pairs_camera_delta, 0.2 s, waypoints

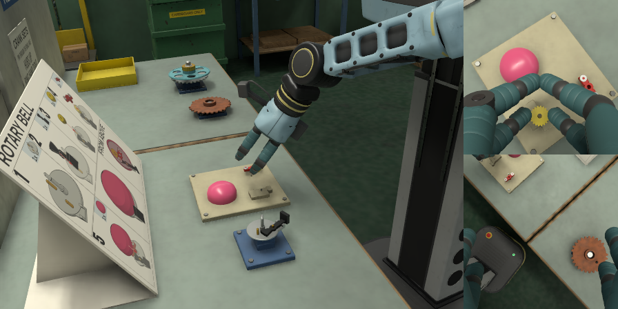R 37 -367 954, -15 98 11, -88 -18 45, 112, tips 19 -66 131, 19 66 131, -19 66 131, -19 -66 131. L 35 6 797, -45 66 60, 36 -48 80, 0, tips 19 5 131, 19 -7 131, -19 -16 131, -19 15 131. Base. Camera 480, -6 -87 -48

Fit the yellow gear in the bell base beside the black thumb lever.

R: position x=+0 y=+0 z=+0 rotation rx=+0.1 ry=+0.0 rz=+0.1 | L: position x=-4 y=+23 z=-57 rotation rx=-1.1 ry=-15.3 rz=-8.5 thumb thumb_x=+0 thumb_y=-4 thumb_z=-1 index index_x=+0 index_y=+6 index_z=-2 middle middle_x=+0 middle_y=+4 middle_z=-1 ring ring_x=+0 ring_y=-5 ring_z=-1 | base forward=+0 left=+0 turn_left=+0.0
